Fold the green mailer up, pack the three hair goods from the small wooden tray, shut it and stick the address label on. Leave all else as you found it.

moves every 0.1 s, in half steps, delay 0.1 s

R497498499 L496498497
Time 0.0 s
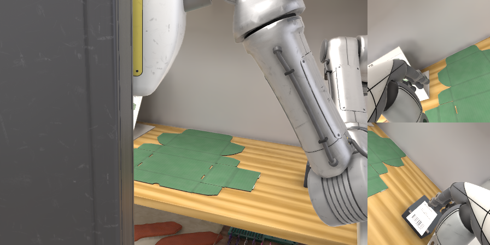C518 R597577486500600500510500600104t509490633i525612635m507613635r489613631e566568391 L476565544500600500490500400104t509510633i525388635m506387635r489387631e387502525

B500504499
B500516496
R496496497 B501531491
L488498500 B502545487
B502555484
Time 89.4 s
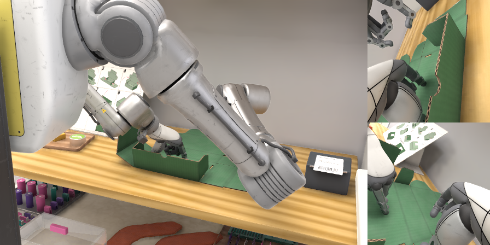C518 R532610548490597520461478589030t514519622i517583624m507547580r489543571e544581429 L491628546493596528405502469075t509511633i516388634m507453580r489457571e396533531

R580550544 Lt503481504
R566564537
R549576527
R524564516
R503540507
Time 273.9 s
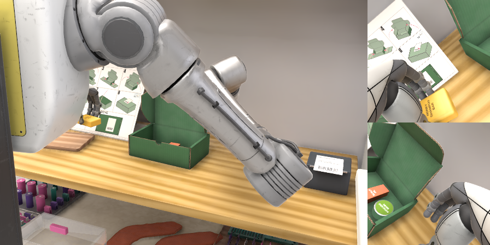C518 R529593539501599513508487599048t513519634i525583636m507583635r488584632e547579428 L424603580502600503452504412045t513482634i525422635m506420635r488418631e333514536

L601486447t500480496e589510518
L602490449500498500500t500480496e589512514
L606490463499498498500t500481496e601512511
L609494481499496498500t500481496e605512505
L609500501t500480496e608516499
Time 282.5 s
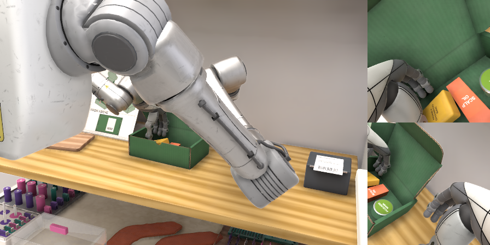C518 R529594539501599513508487599048t513519634i525583636m507583635r488584632e540580427 L480617577502600503456504410059t512487634i525412635m506411636r489411631e387528549

hold
hold
hold
R501488538500496497500 L484462485500502500500t501497500i499503500m500503500r500503500
R507478579499492496500 L468430469502504499500t501495500i499505500m500505500r500505500
R508470601498490494500 L445426460502510499500m500505500e437448512
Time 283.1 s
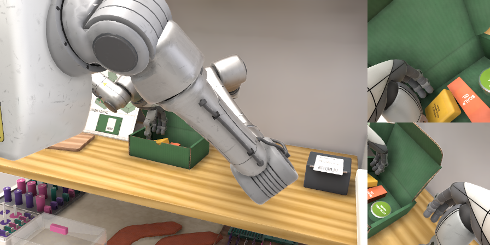C518 R530592544502599513506487599048t513519634i525583636m507583635r488584632e540579429 L478613575502600504455504411057t513486634i525413635m506413636r489413631e385527550

R508470601499490493500 L423448456502516499500t500497500i500501500m500501500e417454508
R506470600502490493500 L408456460502522499500t500491499i500504500m500502499e402456502
R507472591500490494500 L406460470503526497500t500499500i500501500m500501500
R505480559 L411458500503528497500t500495500i500504500m500503500
L418460533505532496500t499503500i500499500m500500501
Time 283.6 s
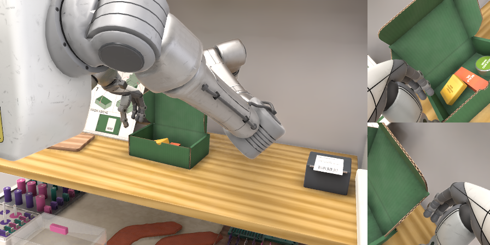C518 R532586569505599511497489599048t513519634i525583636m507583635r488584632e538565453 L459600567505600506441508420045t514479634i524418635m506417635r489416631e363515551

L433458560505532496500e417454479
L453460574506530498500m500499500e446452486
R500498497502500499500 L492464583506524498500e499462498
L527470584506518500500
L558474577505512503500
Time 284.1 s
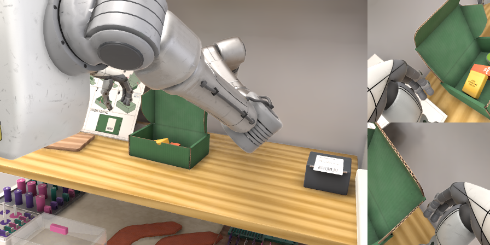C518 R532585570506599512497488599048t513519634i525583636m507583635r488584632e538563455 L448591584510599509423513438048t513481634i524418635m506417636r489416631e345504547

L573476570504506505500
R502498496 L579478564504504505500
L573480558505502503500
L547486536505502503500e576484506
L518494511e539496503
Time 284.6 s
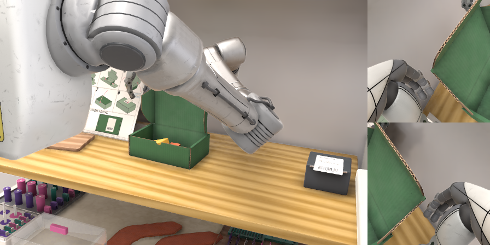C518 R533586571506599512497488599048t513519634i525583636m507583635r488584632e538563455 L465586602507599512419512442048t513481634i524417635m506417636r489416631e367498551

Le514502501
hold
hold
hold
hold
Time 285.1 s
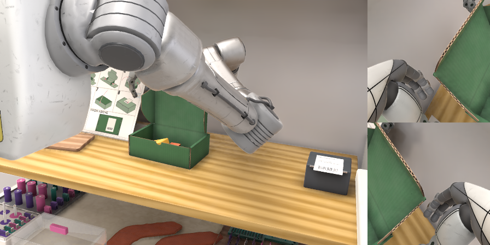C518 R532586571506599512497488599048t513519634i525583636m507583635r488584632e538563455 L466585603506599513419512443048t513481634i524417635m506417636r489416631e370496551

R502498496 L502500496
R502498496 L503500495
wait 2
R500498497
hold
R486498502 L512498487
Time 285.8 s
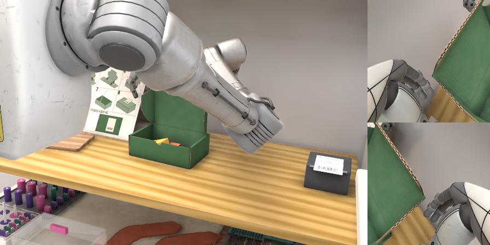C518 R533586570506599512497488599048t513519634i525583636m507583635r488584632e538563455 L467586603506599513419512443048t513481634i524417635m506417636r489416631e371497551

R454496511497500503500 L539496469497500503500
R436496515 L551496459
R450498509 L540496463
R464500501502500499500 L525500471502498499500
R472500498 L518500474
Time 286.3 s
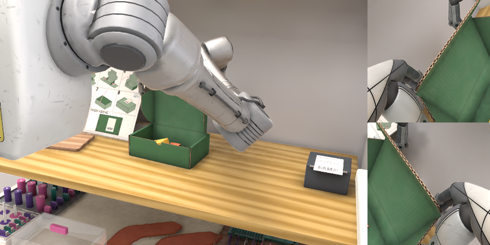C518 R523586573505599511497489599048t513519634i525583636m507583635r488584632e533564459 L475586596505599511419511442048t513481634i524417635m506417636r489416631e377496552

R472506492506500498500 L511506472505500496500
R478516477515500493500 L495518467513502494500
R481524469519500492500 L487526464519500492500
R487524472518500490500 L487524472518500490500t500500501
R489522478515500493500 L489522478515500490500
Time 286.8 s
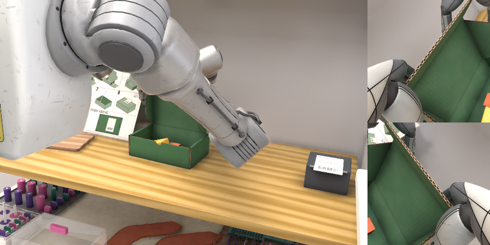C518 R517589570510597521496479598049t513519634i525584636m507583635r488584632e531571453 L476589590510597521420520444049t513482634i524416635m506417636r489416631e372506552

R492520481513500494500 L492520481513500494500e480548496
R493518482513500494500 L490518482513500494500t500499500i501502500e486540496
R492516481515500493500t500500499i500498499 L492516481515500493500
R490518477516500491500 L489518478516500491500
R489518475518500490500 L489520475519500492500
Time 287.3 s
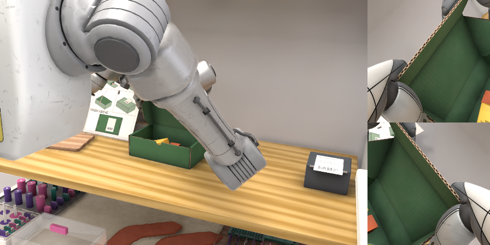C518 R515593566516593533495467594049t513519634i525584635m507583635r488584632e529580445 L474593586516593533422533447050t513482635i525415635m506417636r489416631e365518551

R489520475518500490500i500497500 L489522475519502492500i500504501
R489522475519500489500t500503500i500498500m500499500r500498500 L489524475519502492500i500505500
R489526475522500489500t500509500i500494500m500497500r500496500 L489526475522500489500t500499499
R488530476526500488500t501516498i500489499m500496499 L489530475526500488500i500507499e487568479
R493530477524500488500t501514498i500488499m500496499 L487532479522500489500e492558481
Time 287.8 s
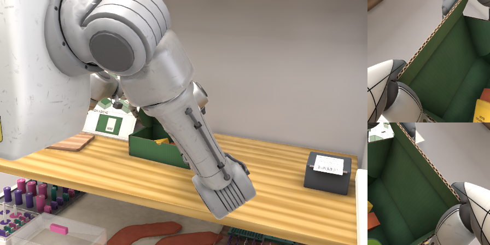C518 R513597561524583550491451587045t514522634i524586635m507582635r488581632e522590433 L472597581525583550426550455050t513481634i525413636m506417636r489416631e359533548

R500530479t499504499i500492499m500499499 L483530486512502495500i500508499
R509528479499500498500t499498500i500495499m500501500 L479528494501502502500t500502500i500506499m500497500r500498500
R519526479490500503500t499495501i500499500 L476524502492500506500t499503500
R520520483488500505500t499496501i499500500r500501500 L479520503490500506500i500507499r500498500
Ri499500500m500502500r500502500 L486510499t500503501
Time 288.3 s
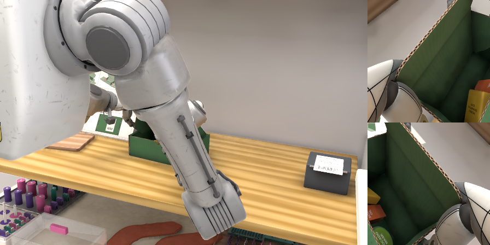C518 R514603556527579554489446584041t515527633i525588635m507580634r488580632e517596424 L467603579527579554427554458053t513483634i525413635m506414636r489415631e356540545

R503500495t500497500
Ri500501500m500503500r500502500 L497498497t500501500i500506500
Rt499497500i500503500m500503500r500503500 Lt500499500
Rt499494500i501502500r500504500
R500496497498500501500t499494501i501500501m500501501 Li499504500
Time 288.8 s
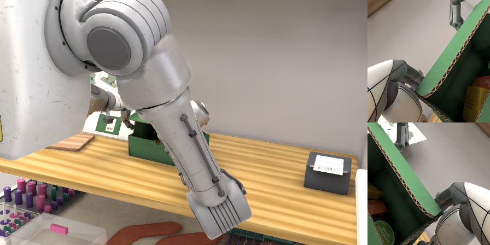C518 R515604555526581553490448585047t514523633i524589635m507584634r488583632e519595423 L466604579526581553426552457054t513485634i525416635m506414636r489414631e354540544

R502488499487502506500t499492501i501502501m500504501r500505500
R503478500475504514500t499494500i500501500
R501472502466504519500e552448558 Li500503500
R501472502463504518500i500499500
R503470500463504518500t500499500i500498500
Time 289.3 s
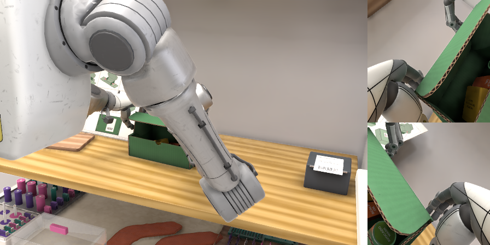C518 R515601555519591536496464593059t513514634i525590635m507588635r488589632e526589429 L466604579526581553426552457053t513484634i525416636m506414636r489414631e354540544

R502470499463506518500
R500470500464506520500 Li500502500
R498472501464506520500
R496472501464506520500
R490468501465508517500
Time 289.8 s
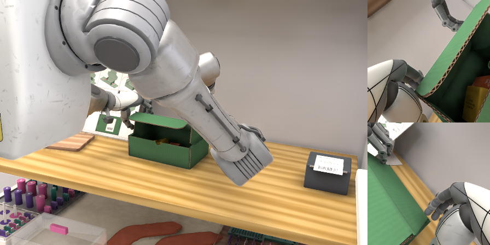C518 R514595554503600505505495600059t513514634i525589635m507588635r488589632e532577444 L466604579526581553426552457053t513484634i525415636m506414636r489414631e354540544

R473468499470512515500 Li499502499
R450468500476518512500
R420476505490522503500
R397486512500522494500 Li500501500
R387498525503520492500e442494547
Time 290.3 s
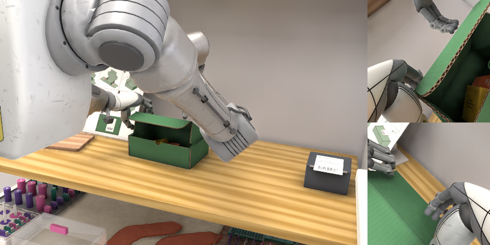C518 R502588554493599486518515597059t513514634i525589635m507588635r488589632e526570458 L466604579526581553426552457054t513484634i524415635m506414636r489414631e354540544

R394506533502516496500e463470552 L499498498498500501500t500501500i501500500m500499500r500498500
R430522520509510495500e487486522 L504498507488506505500t499505500i500497500m500495500r500495500
R469534498521502490500e502520480 L511494517478512508500t499508500i500492500m500492500r500492500
R494530487519500492500 L515490521472516511500t498510500i500488500m500490500r500490500
R501514489512498495500 L515488521472516511500t498511500i500487500m500489500r500489500
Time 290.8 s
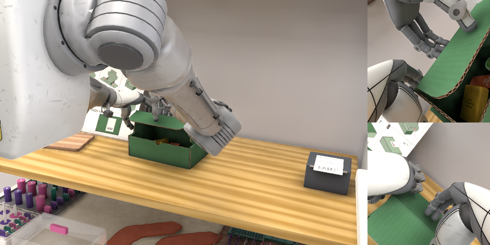C518 R483593559499600496528504596059t513514634i525589635m507588635r488589632e518570465 L467604581526587543422545456065t512490634i525409635m506408636r489408631e355536546

R502504496 L514488522471516512500m500492500r500491500
R503504500504500499500 L515492524472518513500t499505499
L521492527473518515500
R504504499504500499500 L525496526476518515500
L529498528479520518500
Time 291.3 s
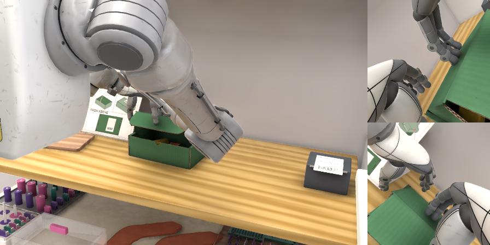C518 R483594559501600500528500596060t512512634i525589635m507588635r488589632e519572462 L471603587520597516412525460085t510499634i525398635m506399636r489397632e362521550

R503502497504500499500t500501501 L532504528483522520500
R503502500 L536510530487524522500
R503502500503500497500 L539520527491524523500
R502502499t500502500 L533542517496522517500
R502502499504500499500t500501500i500499500 L521564500499520511500
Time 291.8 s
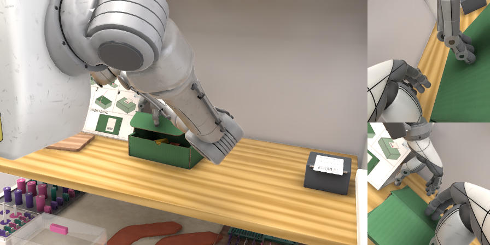C518 R484595560502600503528497596061t512512635i525589635m507588635r488589632e519573461 L479607594504600501403504478085t510500633i525398635m506399636r489397631e389508551

R500502500504500499500t500507499i500496500m500498500 L502558487500512506500
R500502500t500506499r500494500 L494528481
Rt500507499i500496500m500497500 L493506485
Rt500507500i500495500m500496500r500493500
Rt500506500r500496500
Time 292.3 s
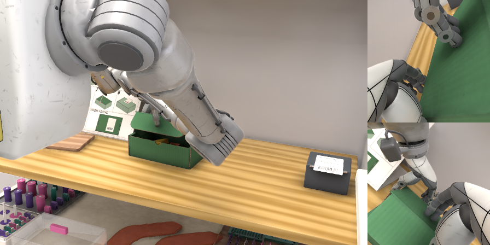C518 R484596560503600505529495596055t513515634i525586635m507586635r488584632e519574460 L480617592500600500401500485085t510500633i525398635m506399636r489397631e396516550

Rt500506500i500495500m500496500r500496500 Li500501500
Rt500505499r500497500
R502500499502500499500t499503500r500497500 L499498496
R503506503507500496500t499502500i500498500
R506514508513500494500t499501500i500499500
R509518513513500494500t499502500i500501500
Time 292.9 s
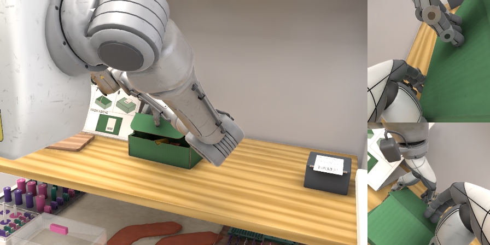C518 R484596561504600507529493596050t513516634i525582636m507582635r488578632e519574460 L480617592500600500401500485085t510500633i524398635m506399636r489397631e396516550

R513518518509500495500 Li501500501
R513518521t500503500m500501500 L499498496500502500500
R511520519504500499500t501503500i500504500m500505500r500510500 L499498496
R508522509510500497500t501503500i500506500m500506500r500511500 Li502503500
R504516502510500497500t501506500 Li502504500
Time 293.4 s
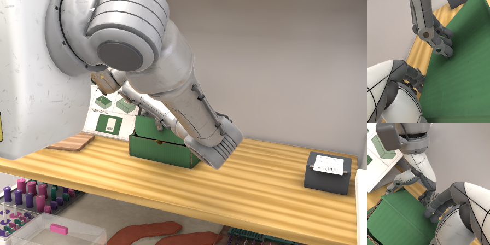C518 R486601566507599513528486595058t512509634i525583636m507583635r488579632e518575459 L480617593500600500401500484087t510500633i524395635m506399636r489397631e396516550

Rt501509500 Li503504500
Rt502511500 Li503504501
R500498497500500500500t502512500 L500498497500500500500
Rt502513500 Li503505501
Rt502513500 Li503505501
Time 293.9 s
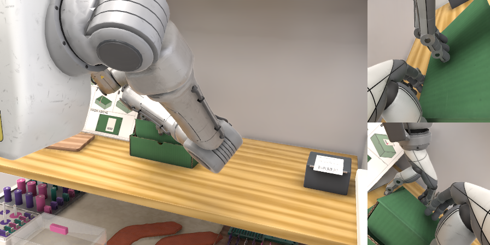C518 R487603566508598516528483594064t512508634i525588636m507588635r488588632e518577458 L480617593500600500401500484086t510500633i524397635m506399636r489397631e397516550

Rt502513499
Rt502513499
Rt502513499
Rt502512499
R500500500504500499500t502512500 Li502505500
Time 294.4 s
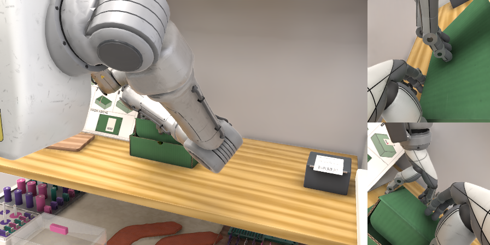C518 R487603565508598515528483594060t512512634i525588636m507588635r488588632e518576458 L480617593500600500401500483085t510500633i525398636m506399636r489397631e397516550

R497506497509500498500 L498498491500506500500
R496510493512500495500 L497500490
R495514491513498494500
R494512490506498498500t501506500i500502500m500502500r500502500
R491512487492500506500t501504500i500502500m500503500r500503500 L498498491500504500500i502504501
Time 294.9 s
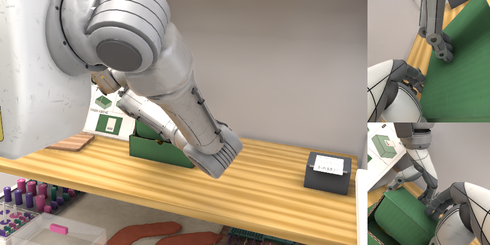C518 R486604565511597522527476593056t513516634i525589636m506589635r488588632e518579455 L480617593500600500401500485085t510500633i525399635m506399636r489397631e396516550

R487514479484500509500t500502500i500502500
R484522472t500502500m500501500 Li502503501
R484532469502500499500t500502500
R488542474518500493500t500502500i500497500m501496500 Li501500500
R492540481522498489500t500498500m501495500 Li500499500
